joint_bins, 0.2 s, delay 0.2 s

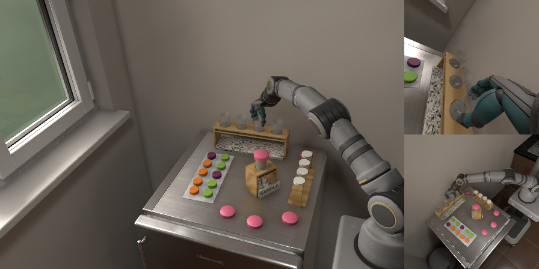R joints 33 54 -26 54 32 40 -19, 521 -442 140, 0 0 -100, 74 -67 -1, 40, tips 13 12 104, 18 65 105, 3 66 105. Torso joints 574. Base. Camera 179 749 906, 37 -75 -55, -92 -39 -8

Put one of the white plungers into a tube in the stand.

136 86 145 184 134 117 81 183 128 129 128 128 127 128 128 128 128 128 128 128 128
